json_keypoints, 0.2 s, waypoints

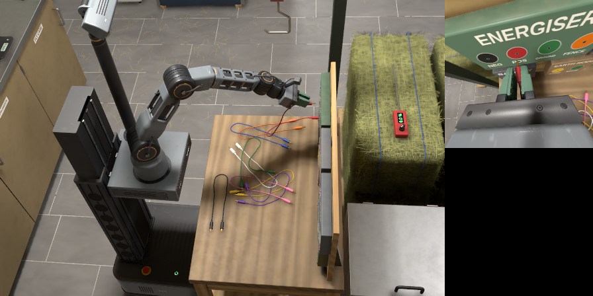R 663 234 263, 86 2 -52, 3 -100 0, 11. Base. Camera 699 -1162 1812, -17 59 -79, 98 14 -10
{"arm": {"points": [559.8, 231.5, 325.1, 662.1, 250.2, 263.2, 663.1, 218.7, 263.2]}, "base": [0.0, 0.0, 0.000]}

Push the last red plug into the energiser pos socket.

{"arm": {"points": [560.1, 231.4, 324.6, 662.5, 244.1, 262.6, 663.1, 224.1, 262.7]}}
